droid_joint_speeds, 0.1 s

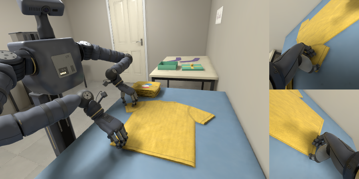R joints 59 49 -83 124 26 -79 79, 481 -151 18, 3 0 -100, 100 0 3, 36, tips 15 21 124, 21 72 125, 4 72 125, -12 73 122, -28 75 109. L joints 59 52 -92 138 19 -85 90, 400 151 16, 3 0 -100, -100 0 -3, 36, tips 15 -21 124, 21 -72 125, 4 -72 125, -12 -73 122, -28 -75 109. Torso joints 628. Base. Camera 751 -526 432, -38 84 -38, 92 38 -8

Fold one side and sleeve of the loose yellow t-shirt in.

[-0.01, -0.01, 0.00, -0.01, -0.01, 0.00, 0.00, 0.63, 0.000, 0.000, 0.000, 0.000, 0.000, 0.000, 0.000, 0.000, 0.000, 0.000, 0.000, 0.000, 0.000, 0.000, 0.000, 0.00, 0.00, 0.00, 0.00, 0.00, 0.00, 0.00, 0.63, 0.000, 0.000, 0.000, 0.000, 0.000, 0.000, 0.000, 0.000, 0.000, 0.000, 0.000, 0.000, 0.000, 0.000, 0.000, 0.000, 0.000, 0.000, 0.00]
